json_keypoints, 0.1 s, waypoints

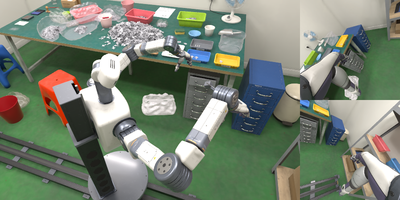R 466 -416 544, 0 0 -100, 100 0 0, 96, tips 15 -12 123, 21 106 124, 4 106 125, -13 107 122, -28 104 102. L 617 98 451, 0 0 -100, -100 0 0, 96, tips 15 12 123, 21 -106 124, 4 -106 125, -13 -107 122, -28 -104 102. Base. Camera -134 -759 1252, 36 62 -70, 85 -52 -3
{"right": {"points": [466.1, -416.2, 663.8, 408.1, -416.2, 543.8, 524.1, -416.2, 543.8], "thumb": [15.0, -12.0, 123.1], "index": [21.1, 105.6, 124.2], "middle": [4.0, 106.3, 125.3], "ring": [-12.5, 106.7, 121.6], "little": [-28.1, 104.4, 102.2]}, "left": {"points": [617.3, 97.5, 571.4, 559.2, 97.5, 451.5, 675.2, 97.6, 451.4], "thumb": [15.1, 12.0, 123.1], "index": [21.1, -105.7, 124.2], "middle": [4.0, -106.2, 125.3], "ring": [-12.5, -106.9, 121.5], "little": [-28.1, -104.4, 102.2]}, "base": [0.0, 0.0, 0.000]}

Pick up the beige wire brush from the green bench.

{"right": {"points": [466.2, -416.1, 663.8, 408.2, -416.1, 543.8, 524.2, -416.1, 543.8]}, "left": {"points": [617.5, 109.2, 569.4, 562.1, 109.1, 449.5, 672.6, 109.3, 449.3], "thumb": [15.1, 1.0, 124.1], "index": [21.1, -94.7, 125.2], "middle": [4.0, -94.2, 125.3], "ring": [-12.5, -94.9, 121.6], "little": [-28.1, -95.4, 106.2]}, "base": [-0.1, 0.2, 0.000]}
